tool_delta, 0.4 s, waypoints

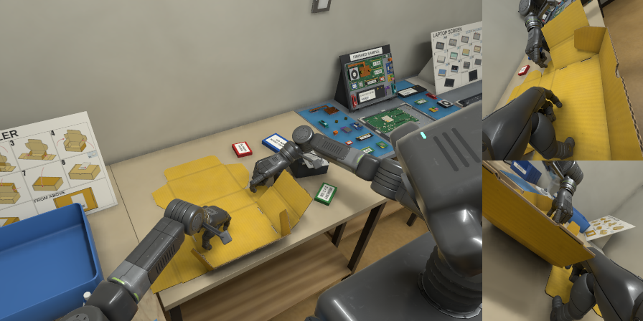R 88 775 757, -27 95 -15, -84 -31 -45, 36, tips 15 11 111, 15 81 111, 6 43 75, -10 40 66, -21 39 60. L -49 772 567, 0 100 2, -52 2 -86, 41, tips 13 -10 120, 15 -88 122, 6 -44 74, -10 -40 66, -22 -39 60. Base. Camera 1566, 2 65 76, 100 -2 0

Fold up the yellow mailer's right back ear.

R500503503500500500497t500503499i500500500m500499499r500500500l499500500 L501504521499501501482t497496500i502510500m500500500r500500501l500500500
